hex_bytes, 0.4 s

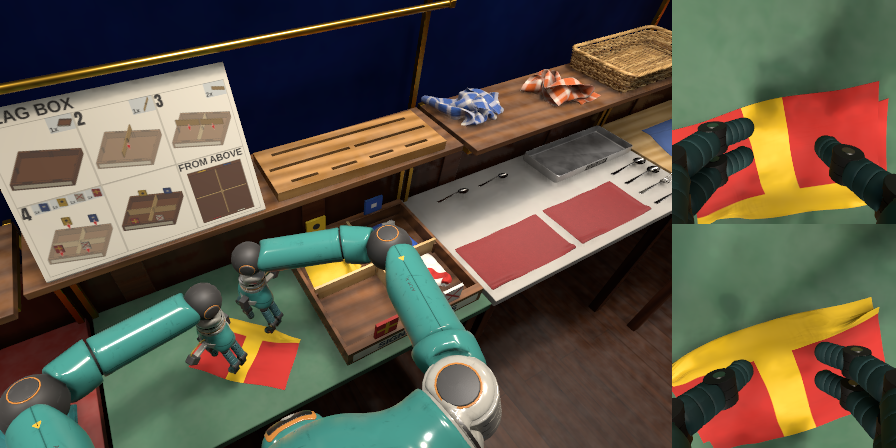R -175 939 581, 0 100 -2, 86 -1 -51, 44, tips 0 -31 146, 12 30 147, -12 30 147. L -246 940 478, 1 100 1, -87 0 50, 44, tips 0 31 146, 12 -30 147, -12 -30 146. Base. Camera 1795, 1 71 70, 100 -2 0

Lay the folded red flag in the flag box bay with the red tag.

7D671A8F57F78155F7A6180080080080080080080080080073478E8F88217F75ECA6E800800800800800800800800800800800800
